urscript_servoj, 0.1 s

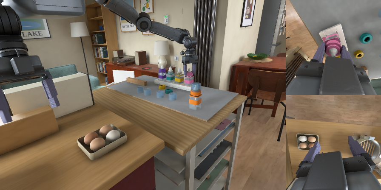R joints -12 -8 20 130 -12 -97 -10, 386 -341 279, 33 -9 -94, -2 -100 9, 94. L joints 33 40 13 27 -55 -60 -30, 453 640 126, 0 -1 -100, -71 -70 0, 52. Torso joints 715. Base. Camera 805 -491 436, -52 77 -37, 84 53 -7
servoj([-0.2013, -0.1453, 0.3511, 2.2735, -0.2150, -1.6889, -0.1751]) # right
rq_move(0) # right
servoj([0.5728, 0.6996, 0.2349, 0.4645, -0.9666, -1.0548, -0.5153]) # left
rq_move(114) # left
set_torso([0.715])
set_base([0.000, 0.000, 0.0000])

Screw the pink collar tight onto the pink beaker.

servoj([-0.2007, -0.1454, 0.3523, 2.2743, -0.2148, -1.6901, -0.1764]) # right
servoj([0.6208, 0.7269, 0.1032, 0.4014, -1.0030, -0.9619, -0.9248]) # left
rq_move(131) # left
